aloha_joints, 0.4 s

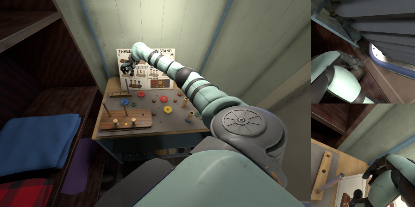R joints 64 42 -38 55 91 -71 5, 665 -255 999, 0 0 -100, 87 50 0, 14, tips 14 21 91, 14 58 92, 5 37 62. L joints -16 15 -32 43 -36 3 38, 40 246 467, -25 13 -96, -85 44 28, 81, tips 13 10 103, 18 -89 104, 3 -90 105. Torso joints 310. Base. Head -36 48. Camera 88 -47 1434, 50 -39 -78, -58 -81 4
[-0.284, 0.256, -0.562, 0.751, -0.632, 0.046, 0.671, 1.00, 0.013, 0.010, 0.103, 0.018, -0.089, 0.104, 0.003, -0.090, 0.105, 1.113, 0.732, -0.667, 0.962, 1.595, -1.248, 0.084, 0.17, 0.014, 0.021, 0.091, 0.014, 0.058, 0.092, 0.005, 0.037, 0.062, 0.310, 0.000, 0.000, 0.000, -0.621, 0.836]

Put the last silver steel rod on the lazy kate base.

[-0.284, 0.256, -0.561, 0.751, -0.632, 0.047, 0.670, 1.00, 0.013, 0.010, 0.103, 0.018, -0.089, 0.104, 0.003, -0.090, 0.105, 1.106, 0.734, -0.674, 0.987, 1.582, -1.243, 0.107, 0.17, 0.014, 0.021, 0.091, 0.013, 0.058, 0.091, 0.005, 0.037, 0.062, 0.310, 0.000, 0.000, 0.000, -0.620, 0.836]
